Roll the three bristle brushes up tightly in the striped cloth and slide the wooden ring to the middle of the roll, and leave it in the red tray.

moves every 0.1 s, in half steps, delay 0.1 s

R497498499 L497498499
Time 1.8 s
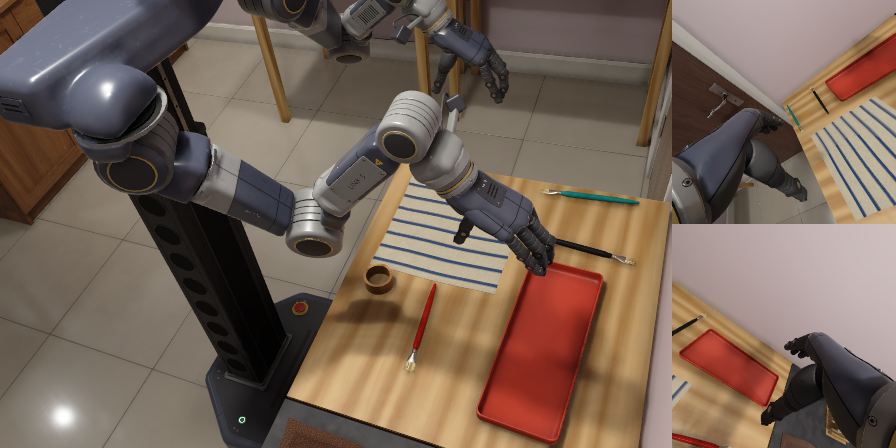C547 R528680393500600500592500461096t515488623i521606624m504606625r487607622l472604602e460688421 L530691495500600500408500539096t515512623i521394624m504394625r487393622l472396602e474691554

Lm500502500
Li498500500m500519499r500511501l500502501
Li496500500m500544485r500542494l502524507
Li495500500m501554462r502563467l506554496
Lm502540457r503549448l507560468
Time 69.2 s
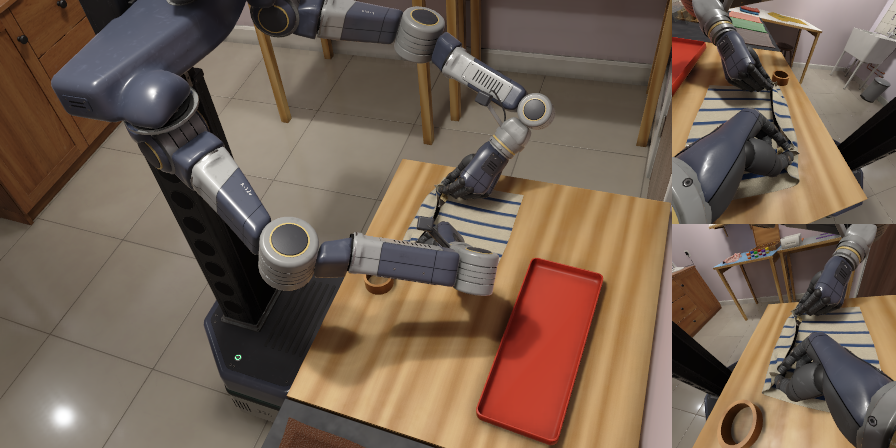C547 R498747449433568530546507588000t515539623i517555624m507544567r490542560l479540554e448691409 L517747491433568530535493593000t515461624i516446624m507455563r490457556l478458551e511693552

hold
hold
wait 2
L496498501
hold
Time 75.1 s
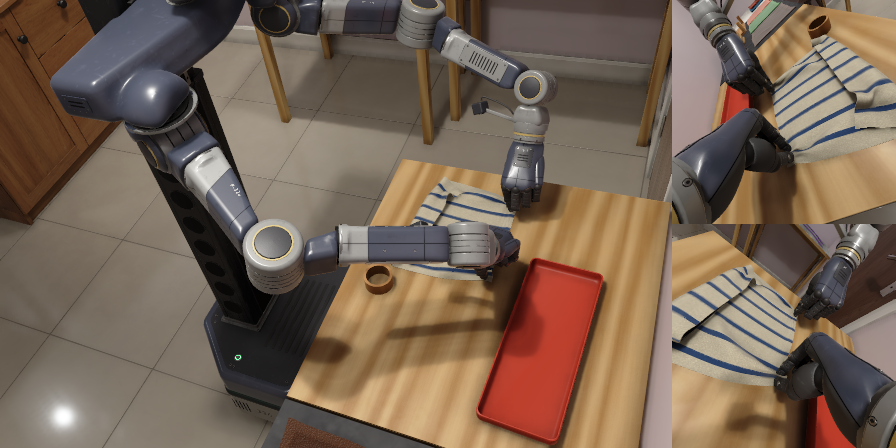C547 R530751437500600500551500586000t515537625i517552626m506543574r490541566l479539559e444687404 L549750477500600500536500593000t515462626i516448626m506456574r490460566l478461560e513689558

R499502503t501505499 L497502499t501488496i502510497m500500497r500500497l501500498
R497494502t501510497i501491497m500500498r500500498l500500499 L494494502t502485494i503513495
R492484506t501514495i502487495m500500497r500500497l500500497 L491482504t502483494i502513495m500500497r500500497l501500497
R486470507m500500497l501500497 L487470509m500500497r500500497e505482518
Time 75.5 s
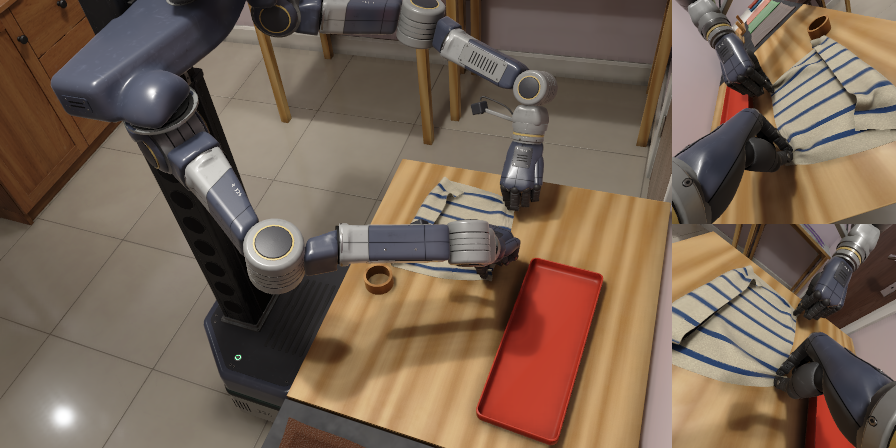C547 R530750437500600500551500586000t515537625i517551625m506544573r490541565l479539559e445686404 L549750476500600500535500594000t514459625i519451625m506456572r490460564l479461558e513689558

R481466508m500500497r500500497 L482466509m500500497r500500497l501500497
R487478506m500500497r500500497l501501498 L486478507m500500497r500500497
Rm500500497l500500498 Lm500500497r500500497l500500498
Rm500500497r500500497l500500498 Lt503493498i501505498m500500497r500499497l500500498
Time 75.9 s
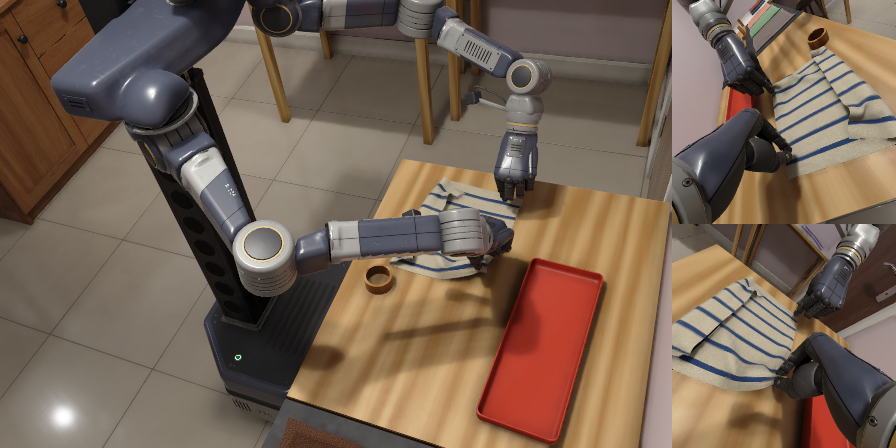C547 R528745439500600500551500586000t515537625i517551625m506544569r490540561l479540555e442684402 L546745478500600500535500594000t512459625i517450625m506456568r490460560l480461555e513686563

R498500501m500500497l500500498 Lr499499499l500499499
Rm500500497r500501497l500501498 Lt503488497i501509497m501500500r499499500l500499500
Rm500500497l500501498 Lt503486496i502511496m500500499r500498500l500499500
Rr500501498 Lt503494498i501504499m500499499r500499499l500499499
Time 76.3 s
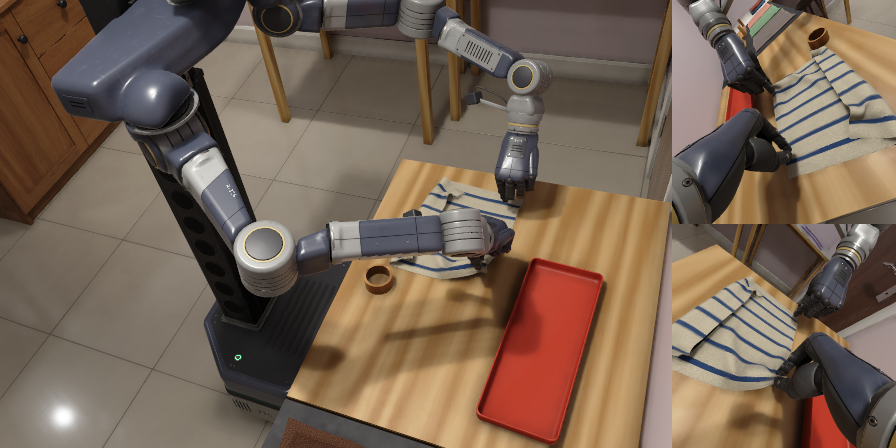C547 R528745439500600500551500586000t515537625i517551625m506544565r490541558l479540553e442684402 L547745478500600500535500593000t512458625i517449625m507456566r490459559l479460553e513686563

Rm500501498l500501499 Lt503497498i501502499m500500501r500500501l500500501
Rr499501499 Lm500500503r500501503l500501502
Rl500501499 Lm500501504l500501503
Rr500501499 Lt502497499i500498500m500501505r500500504l501501503
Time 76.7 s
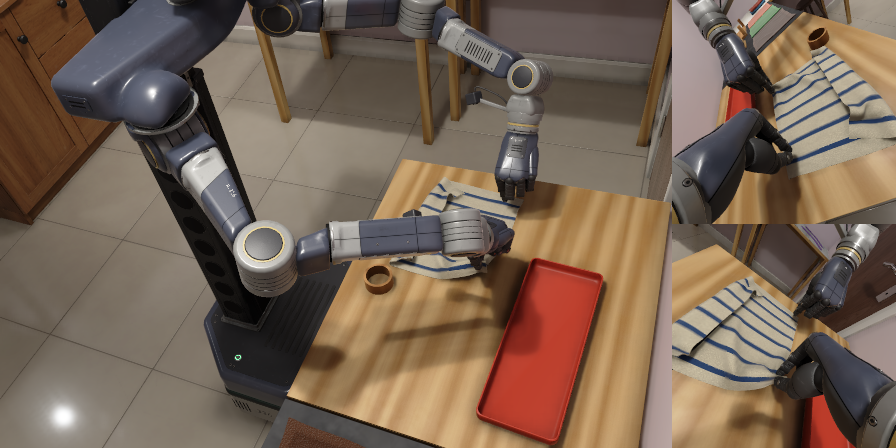C547 R528745439500600500551500586000t515537625i517551625m506545563r490542557l478541551e442684402 L547745478500600500535500594000t513461625i518451625m506456567r490459560l478460555e513686563

Rr500501499 Lr500500503l501500503
Lm500500503r500500503
Ll500500501
hold
Lm500500501
Ll500500501
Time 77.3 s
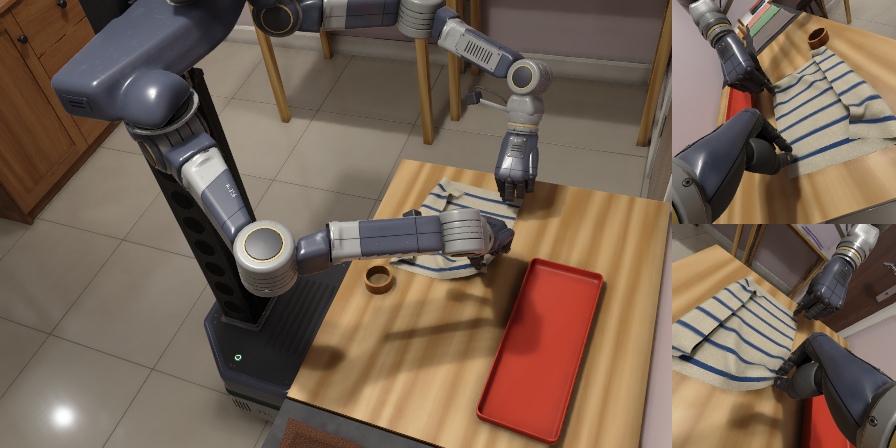C547 R528745439500600500551500586000t515537625i517551625m506545563r490543556l478542551e442684402 L547745478500600500535500594000t513461625i518451625m506457573r490459565l478461559e513686563

Lt501496499
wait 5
Lt501497499
hold
hold
Lt501496499
hold
Ll501500499
hold
hold
hold
L500500500t501497499i500497501
L502502499499500498500t501503500i499492502l500500501
L502502499t501512500i498479503m500500501r500501501
L501502502498500497500t501517500i498479501
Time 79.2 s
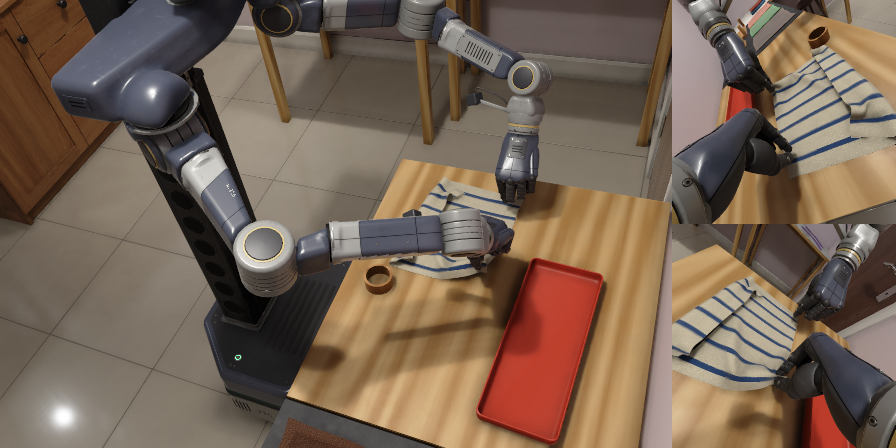C547 R528745439500600500551500586000t515537625i517551625m506545563r490543556l478542551e442684402 L547745477501600500535500593000t513463624i517447626m506457573r490459565l479461559e513686562

L500502500i499483499
L500504500499500496500i499492498
L502504499i499497499
L503502501499500498500t501500500
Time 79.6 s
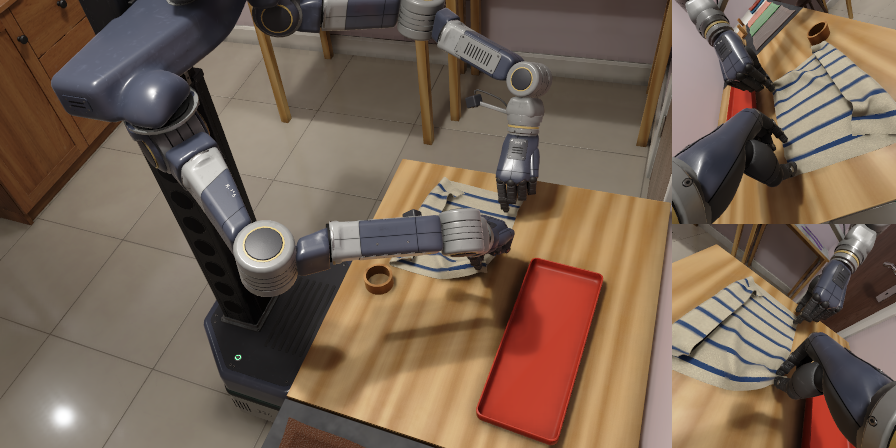C547 R528745439500600500551500586000t515537625i517551625m506545563r490543556l478542551e442684402 L548746477503600499536500593021t514478624i516428626m506457574r490460566l479461559e513687563

L500502500498500497500
L500502500
L500502500499500498500
L502502499499500498500
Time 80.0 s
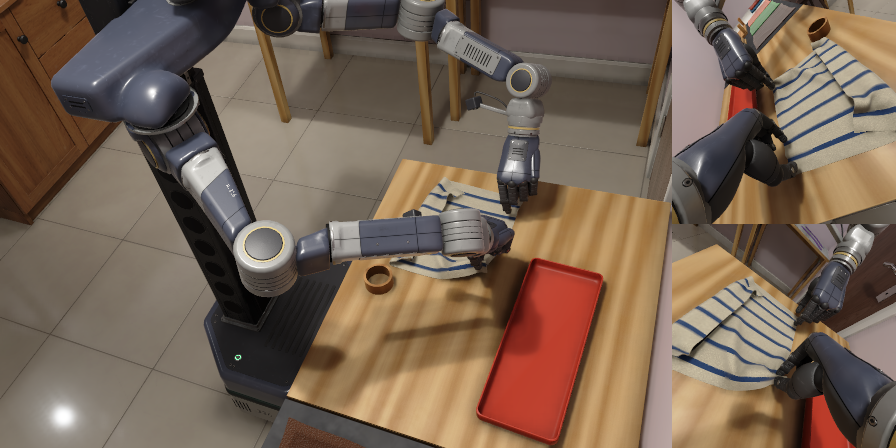C547 R528745439500600500551500586000t515537625i517551625m506545563r490543556l478542551e442684402 L549747477505600498535500594021t515478624i515428626m506457574r490460566l479461559e513687563

L502504499498500497500t500499500
L500504500
L501502502498500497500
L502504499
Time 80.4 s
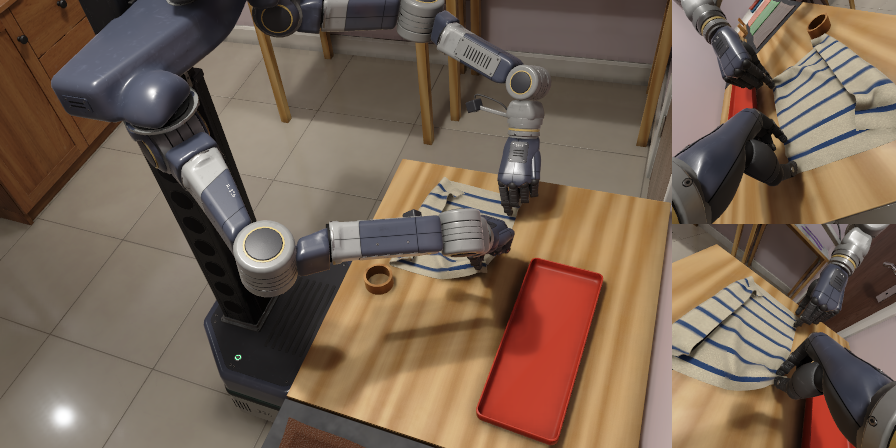C547 R528745439500600500551500586000t515537625i517551625m506545563r490543556l478542551e442684402 L549748477506600497536501593020t515477624i515428626m506457574r490460566l479461559e513688563

L500508500
L498510501
L498510501
L498510501
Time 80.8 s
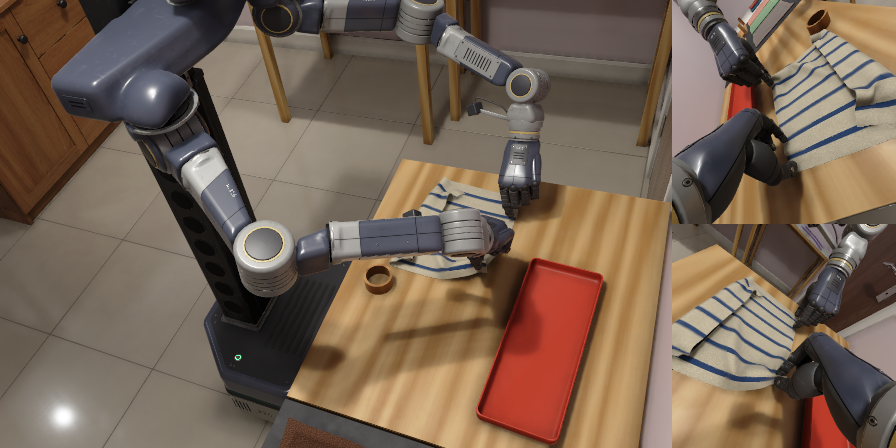C547 R528745439500600500551500586000t515537625i517551625m506545563r490543556l478542551e442684402 L550750476507600496536501593020t515477624i515428626m506457574r490460566l479461559e513689563

L498506501i500501499
hold
L498506501502500499500i500501499
Li499502500
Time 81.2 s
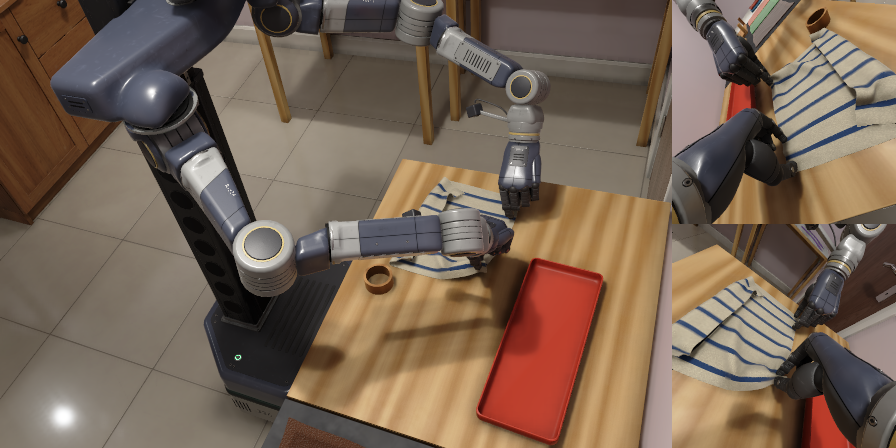C547 R528745439500600500551500586000t515537625i517551625m506545563r490543556l478542551e442684402 L550751476507600496535501593019t515477624i515428625m506457574r490460566l479461559e512690562

L497504502t500496500i500504500
Lt501491499i501508499m500500498r500499498l500500498
L497504499t501487497i502512497m500500497r500500497
Lt501489497i501511497m500500497r500500497l501500497
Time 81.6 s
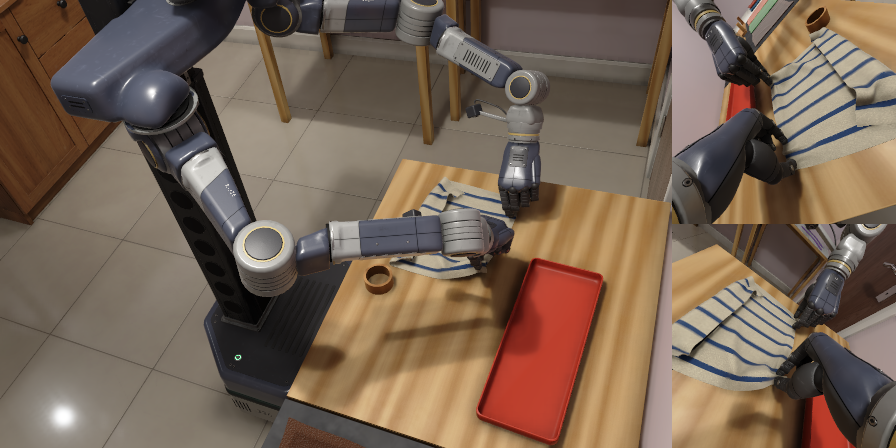C547 R528745439500600500551500586000t515537625i517551625m506545563r490543556l478542551e442684402 L550751476508600496536501593012t515472624i516433625m506457573r490460565l479461558e512690562

L496502498m500500497r500500497
Li500503500m500500497r500500497l501499498
L496498498t500498500m500500497r500500497l500500498
L496498498t500498500i500502500m500500497r500500497l500500498
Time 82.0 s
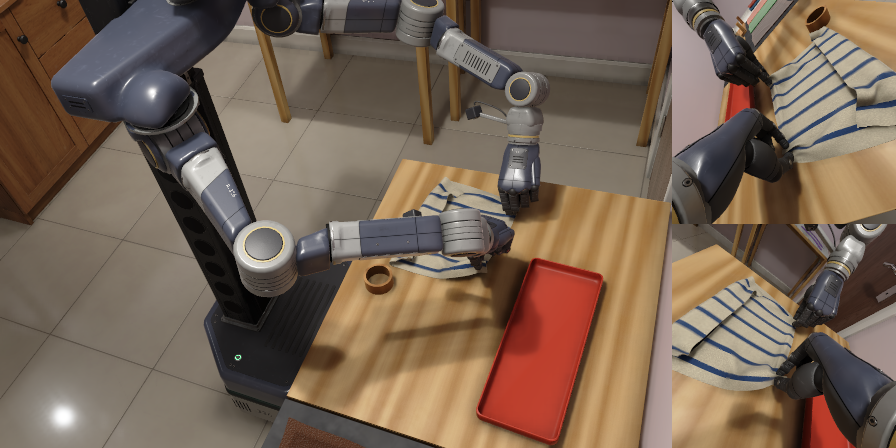C547 R528745439500600500551500586000t515537625i517551625m506545563r490543556l478542551e442684402 L549751475508600497536501593000t516464621i516442623m507457569r490460561l479460555e512690562

L496500498t500497500i500502500m500500497l500500498
L496500498t500497500i500503500m500500497r500499498l500499498
L496498498l500499498
L496500498t500497500i500502500m500499498r499499498
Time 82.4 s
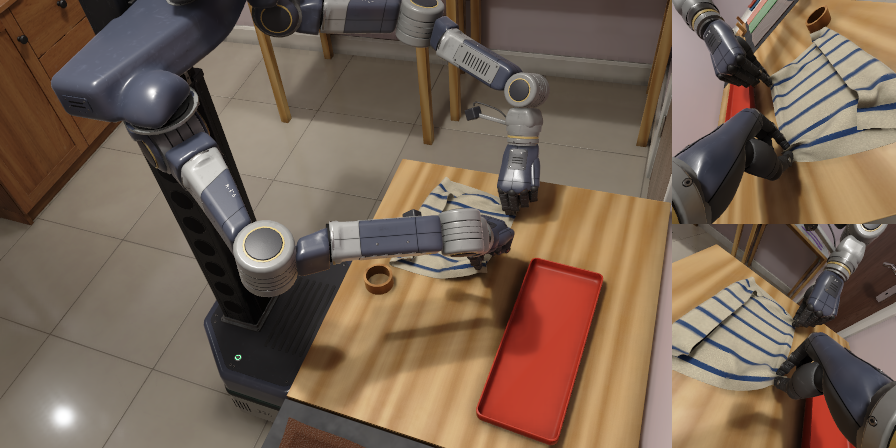C547 R528745439500600500551500586000t515537625i517551625m506545563r490543556l478542551e442684402 L549751475508600496536501593000t516461622i516445623m507457565r491459558l479460553e512690561

L496500498i500503500l500499499
L496500498t500496499i500503499m500499499r499499499
L496500498t500495499i500504499m500499499r500498499
hold
